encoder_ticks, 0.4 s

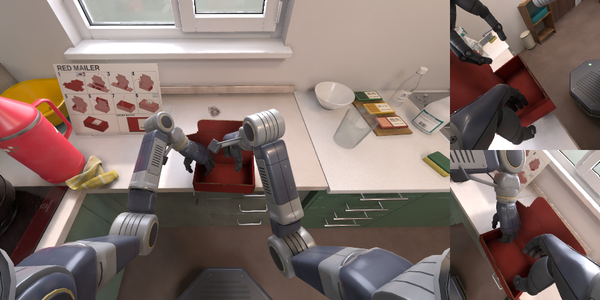R joints -23 29 0 104 2 -105 1, 457 -26 959, -15 -3 -99, 91 40 -15, 52, tips 16 16 124, 21 82 125, 4 84 125, -12 85 122, -27 86 109. L joints 2 35 -6 68 38 -102 -81, 493 100 842, -5 6 -100, 6 100 6, 44, tips 15 -17 124, 21 -77 126, 4 -77 125, -12 -77 121, -27 -79 109. Torso joints 613. Base. Head 0 52. Camera 109 0 1467, 61 0 -79, 0 -100 0
1785,2380,2050,3231,2070,858,2058,52,16,16,124,21,82,125,4,84,125,-12,85,122,-27,86,109,2073,2441,1977,2817,2479,886,1123,44,15,-17,124,21,-77,126,4,-77,125,-12,-77,121,-27,-79,109,613,0,0,2048,2048,2640

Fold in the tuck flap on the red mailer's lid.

1755,2565,2073,3149,2008,772,2239,39,16,28,123,21,74,125,4,78,125,-12,77,122,-27,79,109,2074,2432,1974,2766,2474,937,1087,45,15,-17,124,21,-77,126,4,-77,125,-12,-77,121,-27,-79,109,613,0,0,2048,2047,2640
